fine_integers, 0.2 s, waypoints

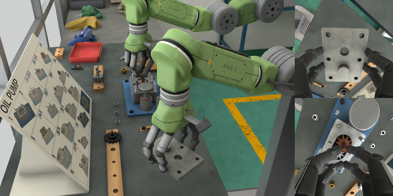R 500 -110 101, 0 0 -100, 86 51 0, 4, tips 18 -9 146, 18 11 146, -18 4 146, -18 -6 146. L 467 307 108, 0 0 -100, 82 57 0, 78, tips 19 47 147, 18 -46 147, -18 -46 147, -18 47 147. Base. Camera 584 834 606, -10 -84 -54, -99 12 -2
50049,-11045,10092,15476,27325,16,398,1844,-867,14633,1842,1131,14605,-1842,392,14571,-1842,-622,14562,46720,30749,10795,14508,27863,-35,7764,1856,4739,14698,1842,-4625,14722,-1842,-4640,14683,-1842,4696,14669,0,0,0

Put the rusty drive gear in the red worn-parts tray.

50020,-11058,11764,15493,27329,14,0,1844,824,13794,1842,-1238,13408,-1842,-1800,13275,-1842,1574,13361,46697,30740,10902,14506,27859,-39,6267,1856,2346,14399,1842,-845,14017,-1842,-459,13778,-1842,298,13668,8,8,0
